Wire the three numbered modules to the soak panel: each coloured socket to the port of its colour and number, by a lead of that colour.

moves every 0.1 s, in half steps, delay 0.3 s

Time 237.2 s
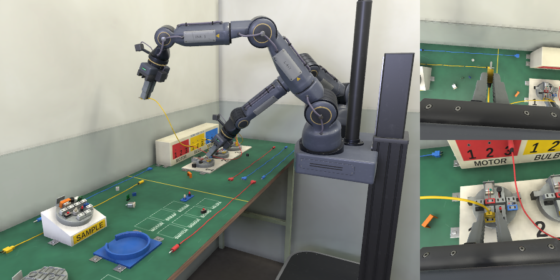C514 R496602604444577532549500587018e588507574 L438531551460589522550501587009e541476532

R504512501
R504512501
R504512501
R504510501498498499500
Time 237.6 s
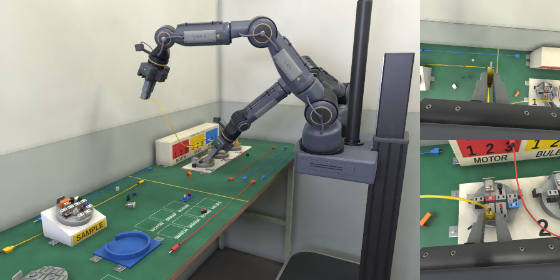C514 R496604604444576532549500587018e588510572 L438531551460589522550501587009e540476532

hold
hold
R504514501
R504520501
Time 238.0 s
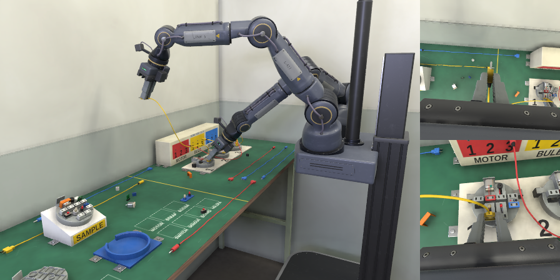C514 R496605604443576532549500587018e588510572 L438531551460589522550501587009e540476533

R504522501
hold
R504506501
R504496501
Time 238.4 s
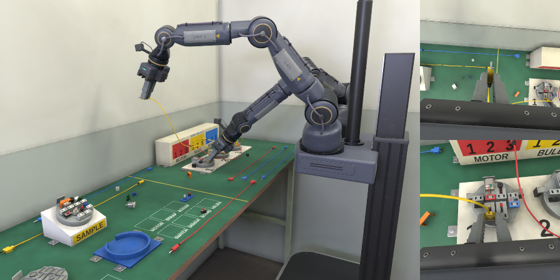C514 R496606604443575532549500587018e588511572 L438531551460589522550501587009e540476533

R504494501
hold
hold
hold
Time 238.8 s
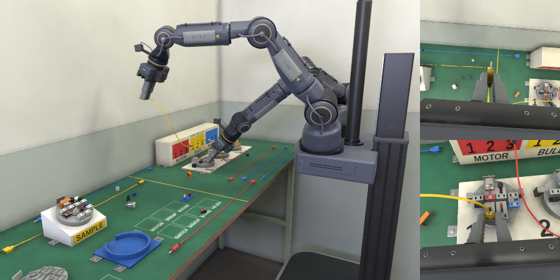C514 R496606604444576531549500587018e588510572 L438531551460589522550501587009e540476533

R504494501500500500512
hold
hold
hold
R502496501 L503500503
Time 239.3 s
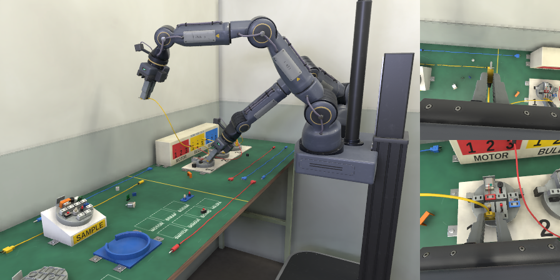C514 R496606604444577531549500587018e588510573 L438531551460589522550501587009e541476532

R509490496 L510506514
R518480491 L521516532
R535462483 L534530559
R546450478500500500504 L546544581
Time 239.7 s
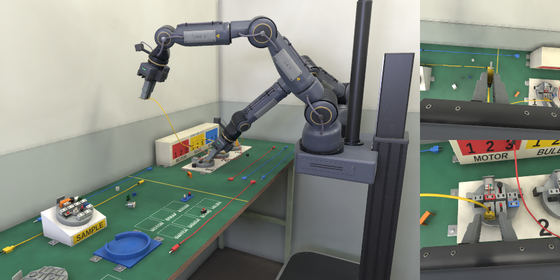C514 R496605604444577531549500587030e588509573 L438531551460589522550501587009e540476532

R553444480 L551550590
R557446489499502498500 L554552595
R560456517498500494500 L555554599
R563468550496500491500 L555554597
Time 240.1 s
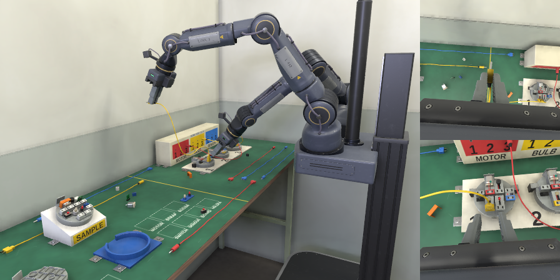C514 R501599601444577531549500587030e595502570 L443536560460589522550501587009e544472535

R566478578493500487500 L553554598
R571484595492500486500 L555554599
R573486605492500484500 L555556599
R571488603492500484500 L554554595
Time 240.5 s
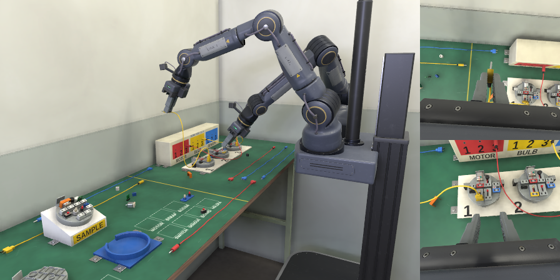C514 R515588604447579530549500587034e603489574 L455550583460589522550501587009e547470543

R571486605492500484500 L555554597
R573486605492502484500 L555552599
R573486605492502484500 L555554599
R571486603492500484500 L555554597
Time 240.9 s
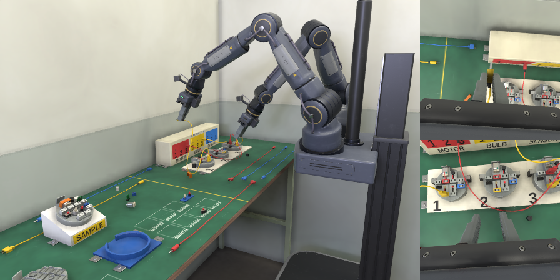C514 R530585626456587524548500588034e603473597 L467562605460589522550501587009e549471556

R571486605492500484500 L552556596
R573486603492500486500 L549556591
R572486601492500486500 L538558573
R570486600492500484500 L524560554
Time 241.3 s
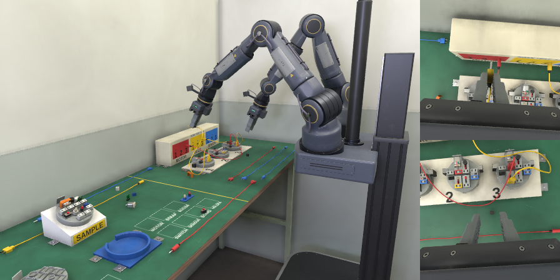C514 R545582649467593518549500587034e608464624 L478575626460589522550501587009e551476574

R568486602492502484500 L506560531
R570486600492502484500 L496558516501500498500
R566486594494500485500 L495544503
R563486591494500485500 L496530499
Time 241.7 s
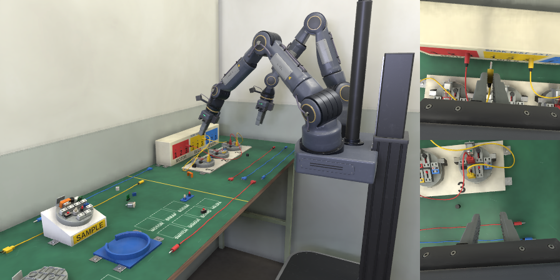C514 R559580668476596512548501588034e619461646 L486586642460589522550501587009e554485590

R546488566495500489500 L498512499
R530492542498500492500 L499502498
R515496519499500496500
hold
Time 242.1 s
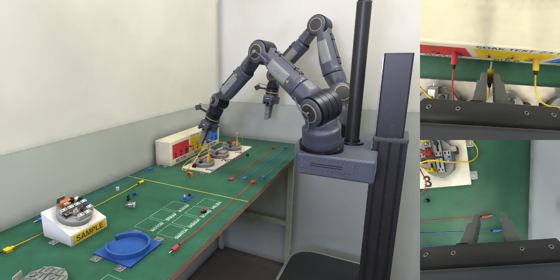C514 R575577693489599506549500587034e627462658 L485598645461589522550500587009e551492594

hold
hold
R501498498
hold
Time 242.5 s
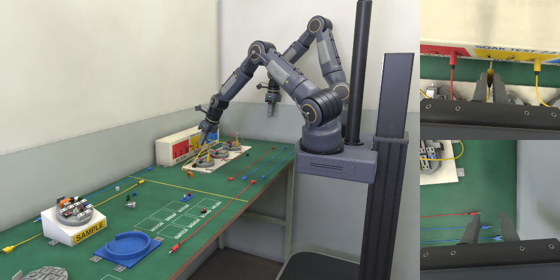C514 R579576699492600504549501587034e628463660 L485599645461589522550500587009e551492594

R501498496 L499498496
hold
R499498496
hold
hold
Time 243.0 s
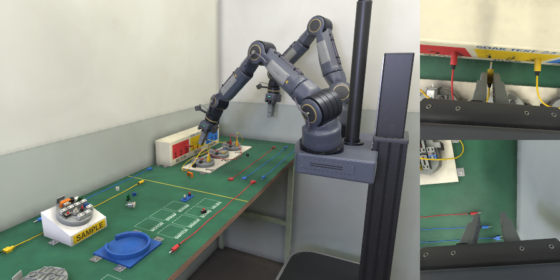C514 R579576698492600504548500587034e628463660 L485599645461589522550500587009e551492594

hold
L495500497
L487500499501502502500
L483500505
L481498507
L480496509
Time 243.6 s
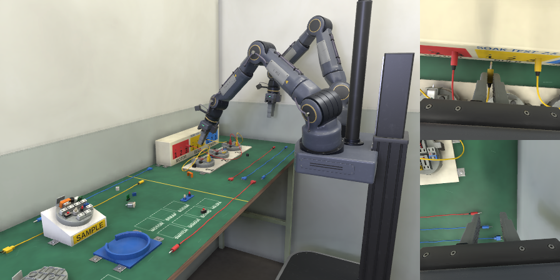C514 R579576698492600504549500587034e627463660 L484599645461589522550500587009e550493594

L478496512
L476496512
L476496512
L476496510
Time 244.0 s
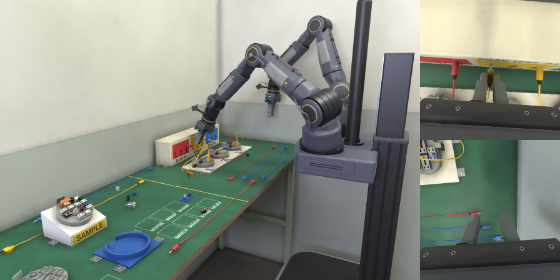C514 R579576698492600504549500587034e627463660 L480599647461589522550501586009e548495594

L485496506
L494498502
L503498497
L505498495
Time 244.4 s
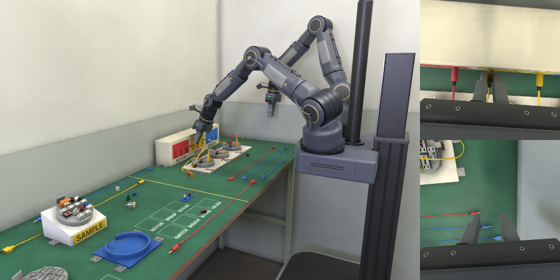C514 R579576698492600504549500587034e627463660 L478599648462590521550501586009e546498594

hold
hold
L503498497500500500513
hold
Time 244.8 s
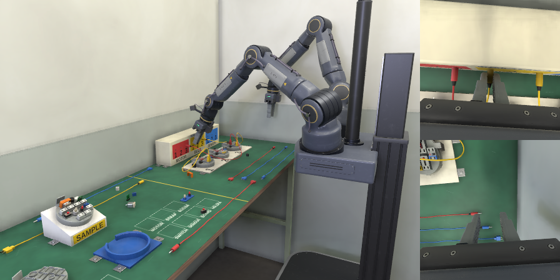C514 R579576699493600504549500587034e627463660 L478599648460589523550501586009e547496594

hold
hold
R502496499 L501496498
R503488503 L505486495
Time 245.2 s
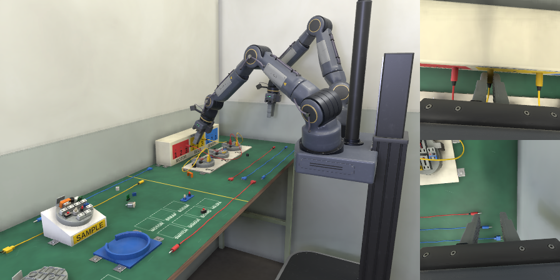C514 R579576698492600504549500587034e627463660 L478599648460589523550501586012e547496594

R506476509 L511472493
R512456515 L519450487500498500500
R516440523 L523436477502494499504
R517434526 L517432462505482497500
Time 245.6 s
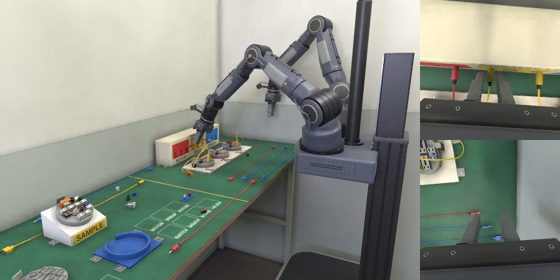C514 R579575699492600504549500587034e628463659 L479598647460589523550501586022e547495593

R515436527 L508438442506466492500e533454477
R511452520 L495446425510450491500
R507470511 L487454412514440490500
R505484503 L483456403517432487500
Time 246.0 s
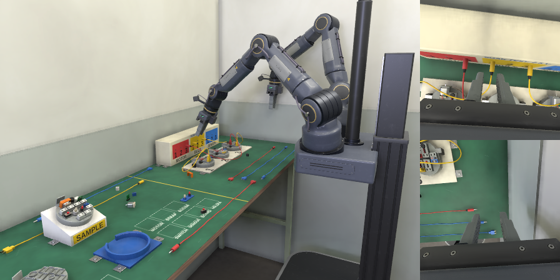C514 R582565703492600504549500587034e636461658 L483587644460589522547499588022e553485588

R502492501 L482456401517430487500
L483454403515430488500
L484456407515432488500
L483456405515432488500
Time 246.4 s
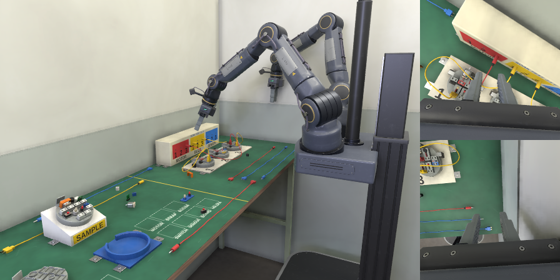C514 R584556707492600504549500587034e639461657 L481575625459590513503487599026e559476583

L486456407515432488500
L487458410515434488500
L486462417513440488500
L490472439510454491500
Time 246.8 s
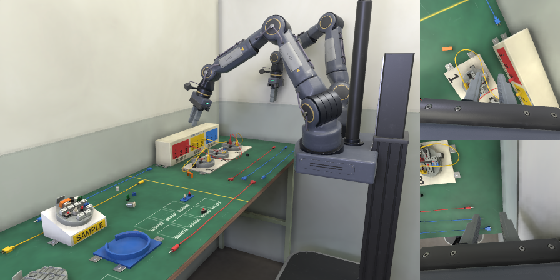C514 R584556707492600504549500587034e639461657 L477565603464593504450477584026e561471576

L496480460507470494500
L499490480503486497500
L500496492500496500500
hold
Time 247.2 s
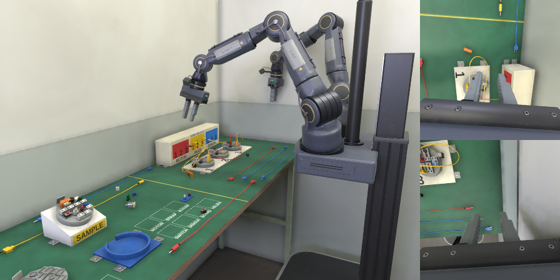C514 R584556707492600504549500587034e639461657 L474558588471596500420476555026e561469571

hold
hold
hold
L502500501
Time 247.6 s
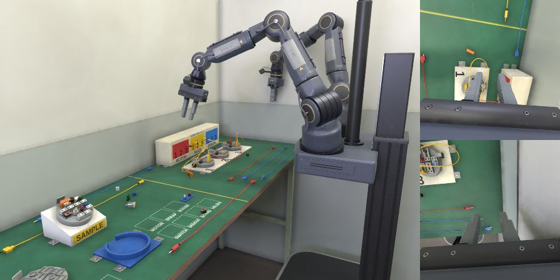C514 R584556707492600504549500587034e639461657 L473556584473596499414476546026e561469571

hold
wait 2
B500502500
B500507500
B501515500
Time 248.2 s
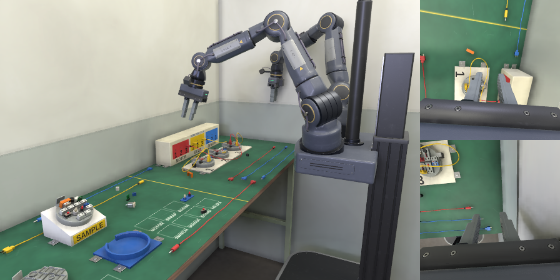C514 R584556707492600504549500587034e639461657 L473556584472596499414476546026e561469571

B501523500
B502530500
B502537501
R501498496 B502544501
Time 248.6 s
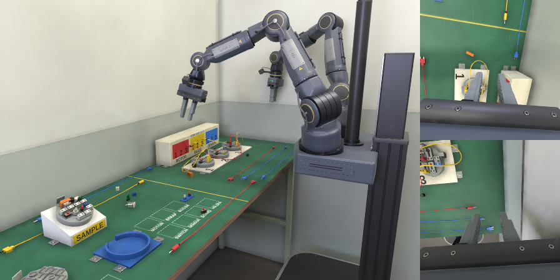C514 R582556704492600504549500587034e638461655 L471556581472596499415476546026e559469568

B502550500
B503555500
B503560500
B503564501
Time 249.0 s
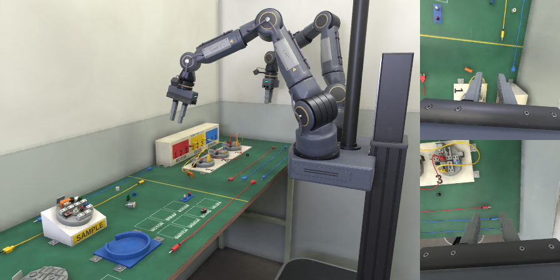C514 R573556689492600504548500587034e629461641 L462556566472596499414476546026e551469555

L500500494 B503566501
B503568501
B503572500
B503570500
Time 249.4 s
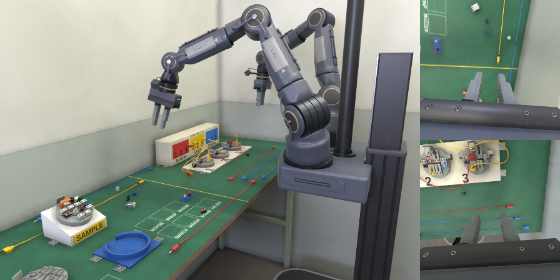C514 R558556666492600504548500588034e616461619 L448556543473596499414476546026e537469533

B504572500
B504569501
B503566501
B503563500
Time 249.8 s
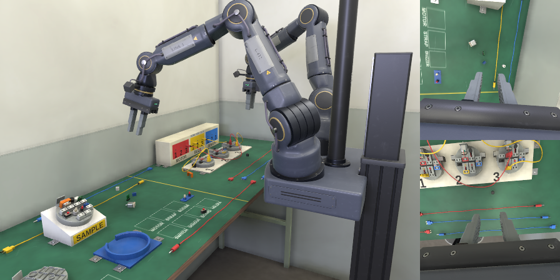C514 R542556640492600504548500588034e599461593 L432556516472596499414476546026e521469506

B503561500
B503556500
B502550501
B502543501
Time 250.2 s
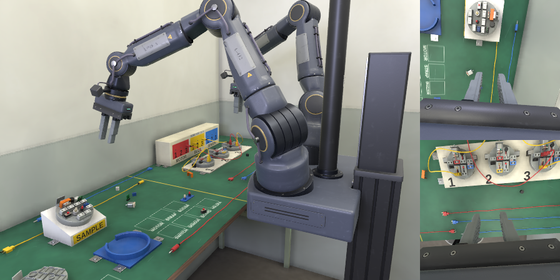C514 R527556615492600504548500588034e584461568 L417556491472596499414476546026e505469481

B502538500
B502531500
B501525500
B500516500
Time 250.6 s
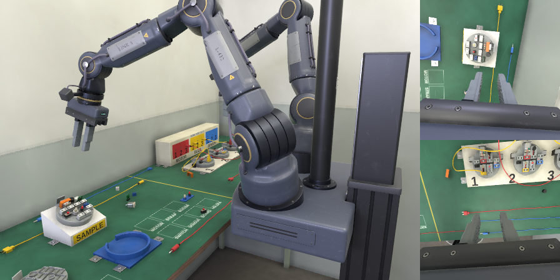C514 R515556596492600504548500588034e572461549 L405556473473596499414476545026e494469462

B500509500
hold
hold
hold
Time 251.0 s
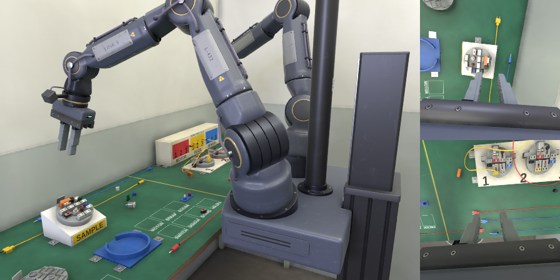C514 R510556588493600504548500588034e566461540 L400556464473596499414476545026e488469452

hold
hold
L493510504
L480522511
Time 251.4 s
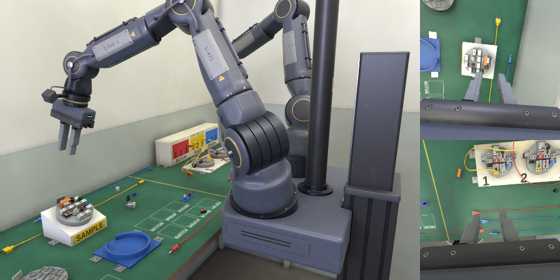C514 R510556588492600504548500588034e566461539 L400556465472596499414476545026e488469452

L466540519
L451554527
L444564531
L442568531
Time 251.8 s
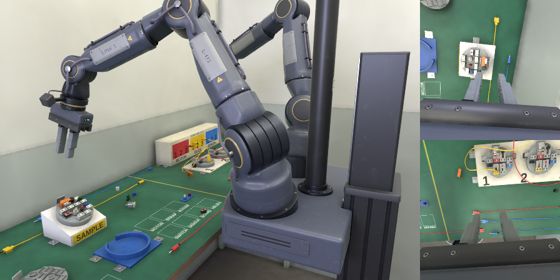C514 R510556588492600504548500588034e566461539 L397560467472596498414476545026e485471454

L440568532500502502500
L441566534
L442568533
L448566530
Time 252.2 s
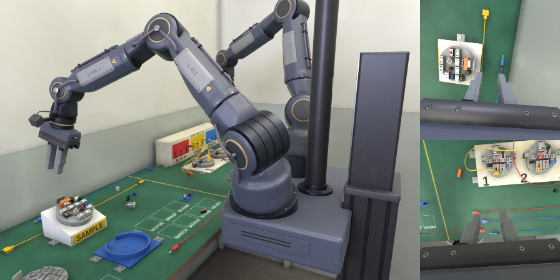C514 R510556588492600504548500588034e566461539 L385574473473596498414477546026e473484460

L458566523502502501500
L471564516
L478560510
L485554508
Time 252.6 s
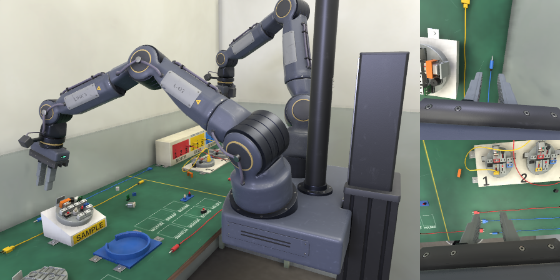C514 R510556588492600504548500588034e566461539 L373589481473596498415476546026e461501464

L493540504500500500500
L497526503
L498512500
hold
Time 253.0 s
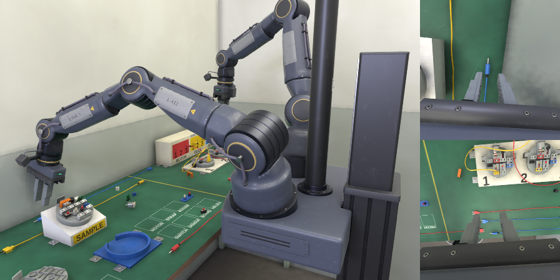C514 R510556588492600504548500588034e566461539 L368602483472596499415476547026e455514465

L501498498
hold
hold
hold
L500512500
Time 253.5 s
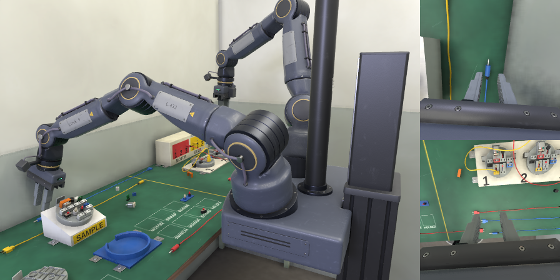C514 R510556588492600504548500588034e566461539 L368605483472596499415476547026e454518465

L499526502
L497538503
L496540501
L498530499
L502518500
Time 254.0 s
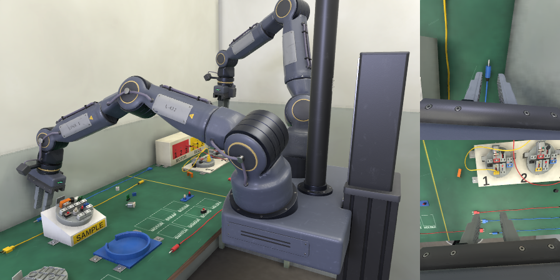C514 R510556588492600504548500588034e566461539 L367609484472596499415476547026e453520465

L502506500
hold
hold
L501504498502498500474
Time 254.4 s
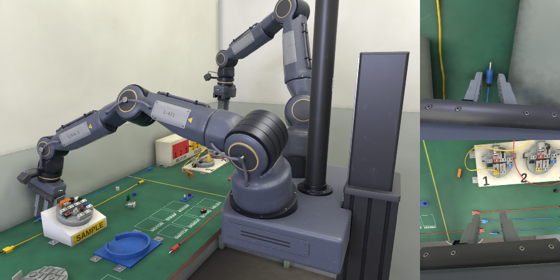C514 R510556588492600504548500588034e566461539 L366614484472596499415476547026e452525465

hold
hold
hold
hold
L502502500
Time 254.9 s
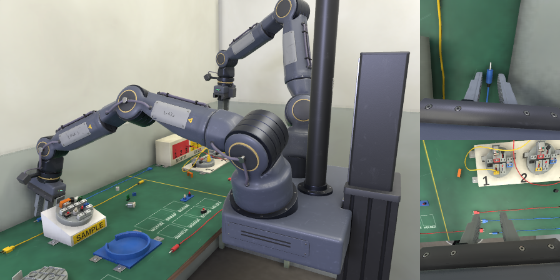C514 R510556588492600504548500588034e566461539 L366614484473596499415476546026e451526465

hold
hold
L504490501
L505476503
L507452504
